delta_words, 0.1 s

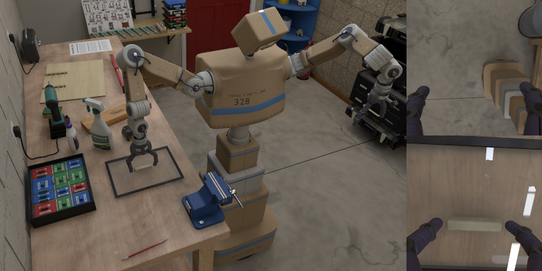R -244 1056 1071, 0 100 -1, 92 0 40, 91, tips 0 -55 146, 0 53 147. L 718 818 1137, 0 100 0, -92 0 -39, 126, tips 0 75 146, 0 -74 147. Base. Camera 1965, 1 63 78, 100 -2 0

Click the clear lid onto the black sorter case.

R right 0 close 7t500507500i500496500 L right 0 tipaway 0 B500500500
